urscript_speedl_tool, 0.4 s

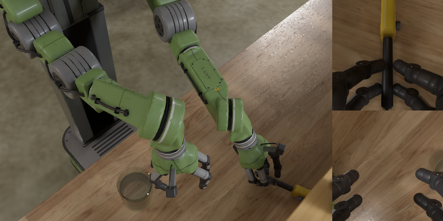R 40 690 291, 19 98 -1, -98 19 4, 71, tips 19 -43 146, 18 43 147, -18 43 147, -18 -43 147. L 287 825 352, 54 79 -29, -47 -1 -89, 7, tips 18 14 144, 18 -9 144, -18 -14 146, -18 14 147. Camera 859, 0 82 57, 100 0 0

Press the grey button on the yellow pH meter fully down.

speedl(in_tool([0.000, 0.000, 0.000, 0.00, 0.00, 0.00]), a=5) # right
rq_move(113) # right
set_thumb([0.000, 0.000, 0.000]) # right
set_index([0.000, 0.000, 0.000]) # right
set_middle([0.000, 0.000, 0.000]) # right
set_ring([0.000, 0.000, 0.000]) # right
speedl(in_tool([0.000, 0.000, 0.000, 0.00, 0.00, 0.00]), a=5) # left
rq_move(255) # left
set_thumb([0.000, -0.037, -0.016]) # left
set_index([0.000, 0.049, -0.025]) # left
set_middle([0.000, 0.050, -0.028]) # left
set_ring([0.000, -0.052, -0.028]) # left
